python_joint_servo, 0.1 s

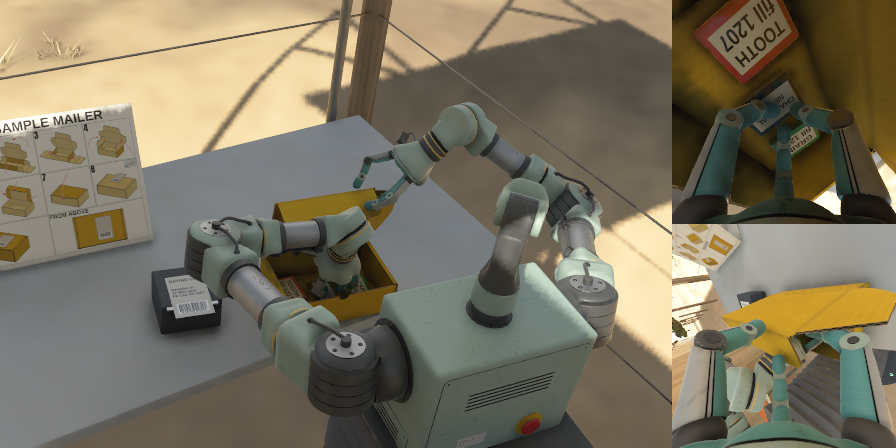R joints 76 39 -56 95 -106 90 -20, 554 -93 218, 14 69 -71, -65 -48 -59, 51, tips 0 -32 147, 27 20 147, -33 11 147. L joints 83 17 -97 106 -148 93 65, 510 -8 33, 36 -11 -93, 93 0 36, 22, tips 0 17 147, 13 -6 144, -21 -13 150. Torso joints 309. Base. Camera -704 685 1291, 69 -39 -62, -40 -91 12
right.servo_j([1.320, 0.686, -0.983, 1.650, -1.848, 1.563, -0.357])
right.gripper.move(0.051)
right.move_thumb(0.000, -0.032, 0.147)
right.move_index(0.027, 0.020, 0.147)
right.move_middle(-0.033, 0.011, 0.147)
left.servo_j([1.456, 0.297, -1.688, 1.856, -2.581, 1.623, 1.128])
left.gripper.move(0.022)
left.move_thumb(0.000, 0.017, 0.147)
left.move_index(0.013, -0.006, 0.144)
left.move_middle(-0.021, -0.013, 0.150)
torso.move(0.309)
base.move(0.000, 0.000, 0.000)

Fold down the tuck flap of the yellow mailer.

right.servo_j([1.471, 0.648, -1.146, 1.773, -2.168, 1.693, -0.091])
right.gripper.move(0.061)
right.move_thumb(0.000, -0.033, 0.146)
right.move_index(0.035, 0.014, 0.147)
right.move_middle(-0.035, 0.026, 0.148)
left.servo_j([1.436, 0.300, -1.699, 1.845, -2.585, 1.612, 1.128])
left.gripper.move(0.045)
left.move_index(0.046, -0.032, 0.152)
left.move_middle(-0.015, -0.009, 0.147)
